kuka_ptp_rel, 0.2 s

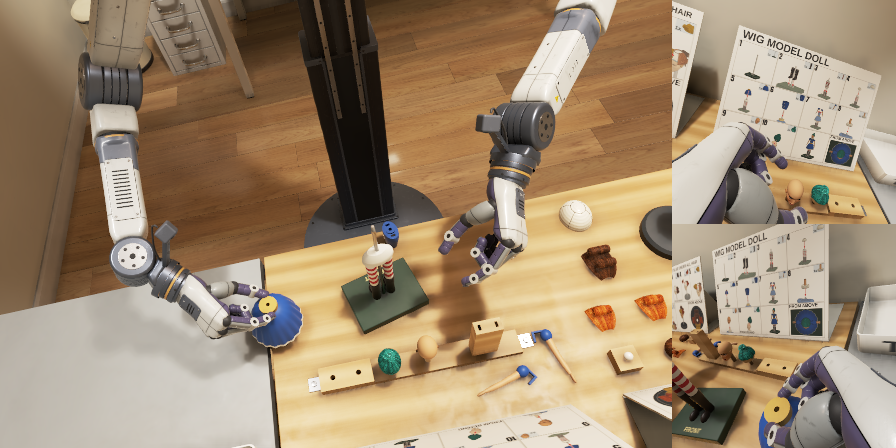R joints 0 34 -13 75 105 -50 -26, 461 -231 99, -13 80 -59, 99 16 0, 15, tips 15 25 124, 15 66 125, 6 44 66, -10 40 58, -21 40 53. L joints 8 38 -43 104 8 -23 95, 504 83 182, 21 -79 -57, -97 -26 0, 29, tips 15 -16 124, 15 -77 126, 7 -43 74, -10 -40 66, -22 -39 59. Torso joints 867. Base. Camera 855 -56 861, -57 -3 -82, 16 97 -15

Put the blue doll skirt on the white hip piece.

R: PTP_REL {A1 -0.08, A2 0.05, A3 0.05, A4 0.09, A5 0.03, A6 -0.01, A7 0.00}
R: GRIP(0.1)
R: SET_middle({middle_x 0.0, middle_y 0.0, middle_z -0.9})
R: SET_ring({ring_x 0.1, ring_y 0.9, ring_z -1.1})
R: SET_little({little_x -0.3, little_y 0.8, little_z -1.1})
L: PTP_REL {A1 -0.06, A2 0.00, A3 0.03, A4 0.06, A5 -0.05, A6 -0.02, A7 0.01}
